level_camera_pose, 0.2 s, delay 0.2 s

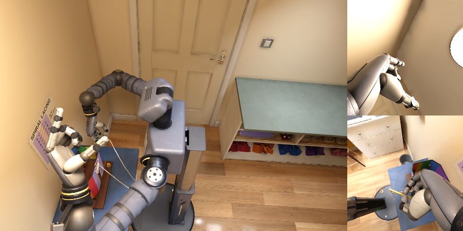R -269 1119 709, 63 77 -5, -53 39 -76, 0, tips 17 37 107, 19 52 109, 6 44 68, -10 41 60, -22 41 55. L -168 466 319, 51 -63 59, 86 32 -40, 68, tips 14 10 123, 17 -103 125, 6 -42 78, -10 -40 68, -21 -37 63. Base. Camera 1600, 6 79 61, 100 -7 0
R433780427563577495447539424000t500500500i500500500m500500500r500500500l500500500 L458617330551437559586532460068t500500500i500500500m500500500r500500500l500500500 B500500500

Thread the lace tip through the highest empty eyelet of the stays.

R433778427563577494447538424000t500503499i501496498 L458618330550437559586531460063t501491501i498502500m500498497r500500498l499498496
